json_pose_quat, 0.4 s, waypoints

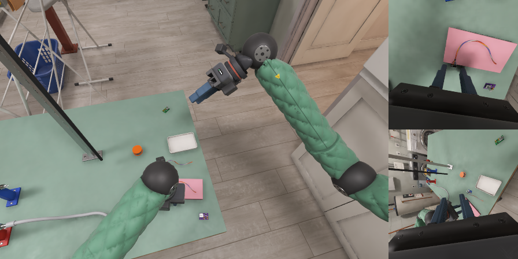R 767 295 263, -11 78 -62, 48 -50 -72, 30. L 547 414 24, 0 0 -100, -17 -99 0, 32. Camera 367 365 702, 55 -9 -83, -14 -99 2
{"right": {"position": [0.767, 0.295, 0.263], "rotation": [0.434, -0.863, -0.250, -0.060], "gripper": 0.030}, "left": {"position": [0.547, 0.414, 0.024], "rotation": [0.001, 0.996, -0.085, -0.001], "gripper": 0.032}}

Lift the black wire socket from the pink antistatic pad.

{"right": {"position": [0.768, 0.295, 0.263]}, "left": {"position": [0.547, 0.415, 0.025], "rotation": [-0.002, 0.997, -0.072, 0.000], "gripper": 0.026}}
